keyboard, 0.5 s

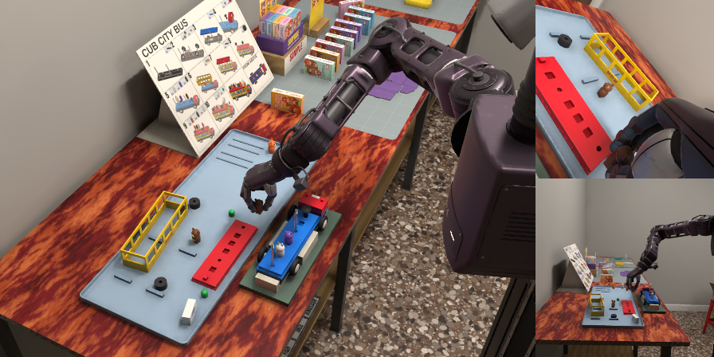R -14 907 949, -1 100 0, -99 -1 15, 11, tips 12 27 105, 20 50 106, 5 51 105, -8 35 50, -18 34 45. Base. Camera 987, 0 66 75, 100 0 0

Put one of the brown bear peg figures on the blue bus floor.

> d76 r4 s22 q8 x11 middle 0 -1 -1 ring 0 0 -1
